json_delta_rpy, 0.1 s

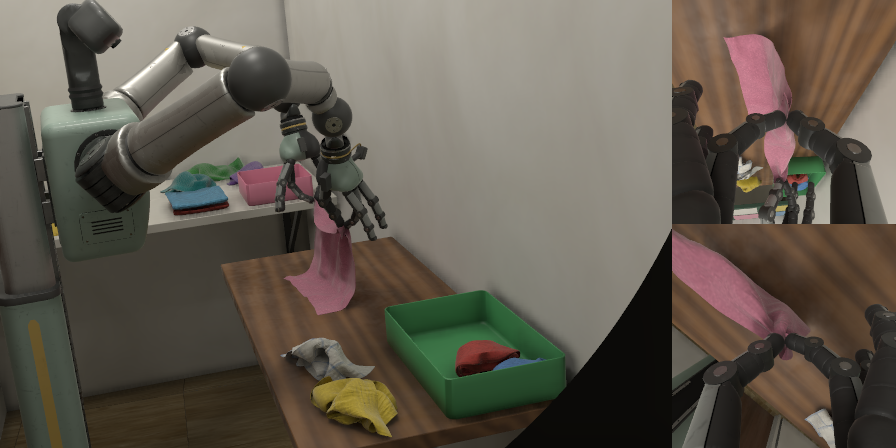R 509 -138 179, 9 27 -96, 66 -74 -14, 0, tips 0 -9 145, 23 78 145, 0 8 146, -23 78 145. L 506 75 183, 10 -26 -96, 99 -5 11, 0, tips 0 12 144, 23 -78 145, 0 -6 144, -23 -77 145. Base. Camera -3 -1859 686, 27 92 -27, 95 -30 -9

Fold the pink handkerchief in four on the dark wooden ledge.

{"right": {"position": {"x": 6.4, "y": -0.3, "z": -5.8}, "rotation": {"roll": -0.7, "pitch": 0.2, "yaw": 0.3}}, "left": {"position": {"x": 6.5, "y": -0.5, "z": -5.6}, "rotation": {"roll": 0.5, "pitch": 0.1, "yaw": -0.2}}}
